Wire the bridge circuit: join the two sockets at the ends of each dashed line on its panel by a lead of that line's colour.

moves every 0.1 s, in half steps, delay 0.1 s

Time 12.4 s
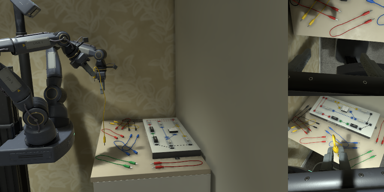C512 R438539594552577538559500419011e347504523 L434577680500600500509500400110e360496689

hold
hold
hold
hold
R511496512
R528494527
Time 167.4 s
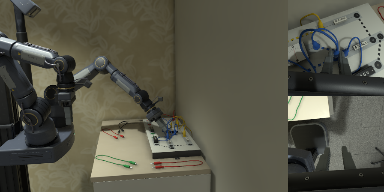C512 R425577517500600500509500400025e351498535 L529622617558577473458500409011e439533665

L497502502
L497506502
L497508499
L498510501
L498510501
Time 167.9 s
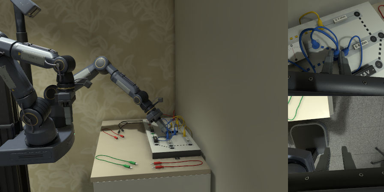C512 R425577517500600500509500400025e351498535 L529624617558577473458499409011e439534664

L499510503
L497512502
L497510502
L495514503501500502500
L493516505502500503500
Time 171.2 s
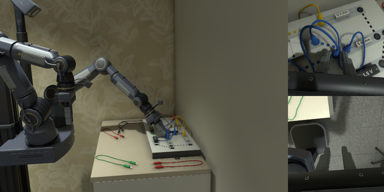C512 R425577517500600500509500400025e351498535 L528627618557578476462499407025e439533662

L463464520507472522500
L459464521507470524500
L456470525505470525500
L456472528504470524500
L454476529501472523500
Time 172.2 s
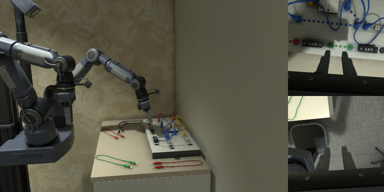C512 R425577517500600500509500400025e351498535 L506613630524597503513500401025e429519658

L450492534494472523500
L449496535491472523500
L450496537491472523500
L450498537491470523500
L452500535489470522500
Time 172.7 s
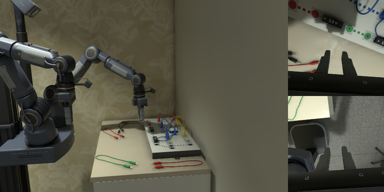C512 R425577517500600500509500400025e351498535 L493611639501600500539499408025e427517664

L452504535489470522500
L452504535487472521500
L450506537486472519500
L452508535484470518500
L456510535484470518500
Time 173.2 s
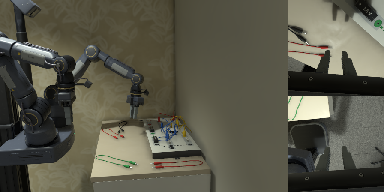C512 R425577517500600500509500400025e351498535 L480612648484598487563500422025e424516673

L456512535482472517500
L456514535482472517500
L457516532481472515500
L458518531480470514500
L463520530480470514500
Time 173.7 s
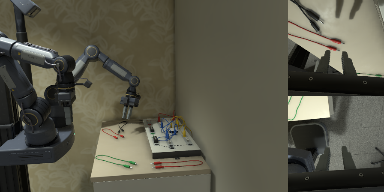C512 R425577517500600500509500400025e351498535 L469616657475591465582500442025e421516685

L464522529479472512500
L466526528478472510500
L469526526478472507500
L473530524478470507500
L477534520478470507500
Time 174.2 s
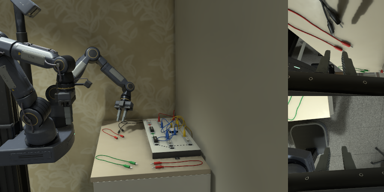C512 R425577517500600500509500400025e351498535 L460622665479579442594500466025e417520697

L483534514479474505500
L490530510481478504500
L493522505485482503500
L495516503491488501500
L497508502496494501500
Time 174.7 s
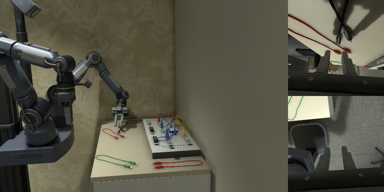C512 R425577517500600500509500400025e351498535 L456631668491566426599500488025e417528708

L499502498497498499500
hold
hold
hold
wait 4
L498510497
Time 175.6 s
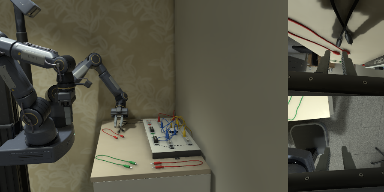C512 R425577517500600500509500400025e351498535 L456632668493564424600500491025e417529709

L498522497
L499528498500498500500
L499528498
L497522499
L497514499
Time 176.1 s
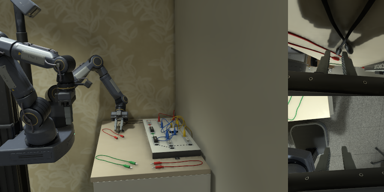C512 R425577517500600500509500400025e351498535 L456638668494564424600500492025e419533710

hold
hold
L499502498502500499475
hold
hold
L499502498500500500500
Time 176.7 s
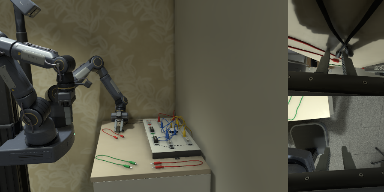C512 R425577517500600500509500400025e352498535 L456639668494565424600500492025e419534710

hold
hold
L500500500502500499500
L502488499503506493500
L502472499505514487500
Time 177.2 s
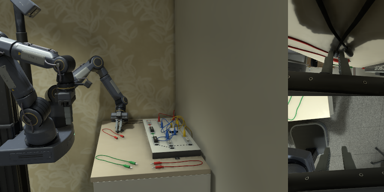C512 R425577517500600500509500400025e352498535 L456639668494565424600500492011e419534710

L502454499508520480500
L503444501509524474500
L505440504510526472500
L503442505508526473500
L503442505509526474500
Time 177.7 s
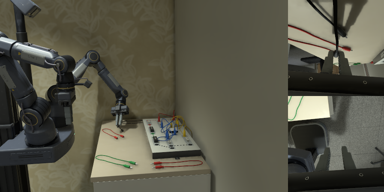C512 R425577517500600500509500400025e351498535 L457628668493571430595483473011e414524707

L502442506511526473500
L502442506511526473500
L503442508509526474500
L501442509508528473500
L501444509510526472500
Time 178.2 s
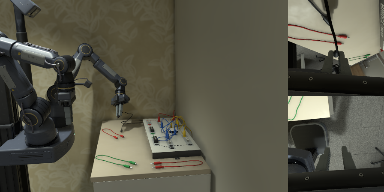C512 R425577517500600500509500400025e351498535 L459613670496579438579464450011e404513703

L500444510510526472500
L500444510511526473500
L498446511509526474500
L498444511509526474500
L498444511511526473500
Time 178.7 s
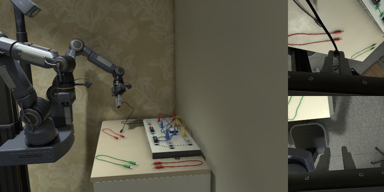C512 R425577517500600500509500400025e352498535 L459598673502584446553453429011e392505699

L498444511510526472500
L496446512510526472500
L496448512509526474500
L495446511509526474500
L495444511510528472500
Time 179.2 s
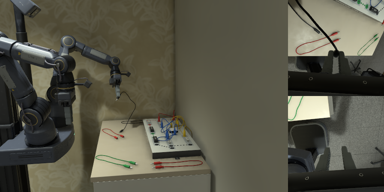C512 R425577517500600500509500400025e352498535 L459584676512587452522451416011e381500696

L495446511511526473500
L496448512511526473500
L493448512509526474500
L492448510508526473500
L494446509510526472500
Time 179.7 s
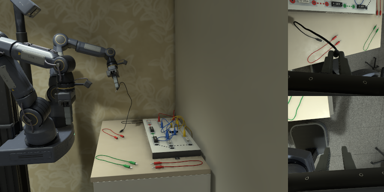C512 R425577517500600500509500400025e352498535 L458570679522587456489458410011e370497692

L494448509510526472500
L493448507511526473500
L493448507511526473500
L492448506508526473500
L492450506509526474500
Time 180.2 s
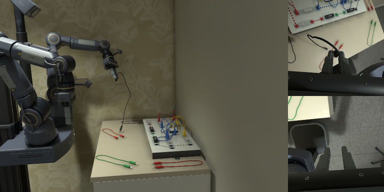C512 R425577517500600500509500400025e352498535 L456556681534584458458473413011e361496688

L492458503507522478500
L494468502506516484500
L496474501505512487500
L496476501505512487500
L496478501504510488500
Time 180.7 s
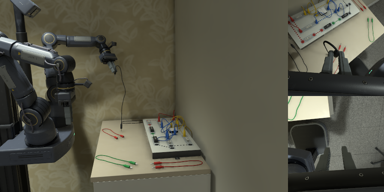C512 R425577517500600500509500400025e352498535 L455546682541580456439488422011e356495685

L497482499503510491500
L497484499502508492500
L497482499503508491500
L496484501503508491500
L496486501503506493500
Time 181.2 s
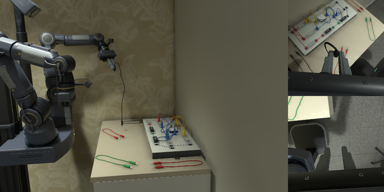C512 R425577517500600500509500400025e351498535 L454541682545577455432497427011e353495684

L498492501501504497500
hold
hold
hold
hold
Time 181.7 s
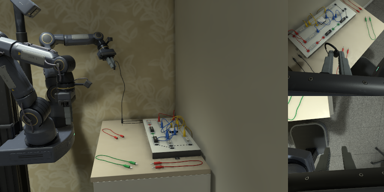C512 R425577517500600500509500400025e351498535 L454539682545576454429500429011e353495684

hold
hold
hold
hold
hold
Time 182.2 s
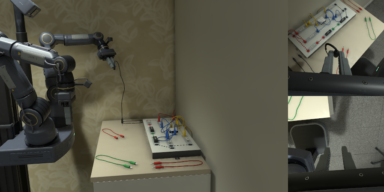C512 R425577517500600500509500400025e351498535 L454539682545576454429500429011e353495684

hold
hold
hold
hold
hold
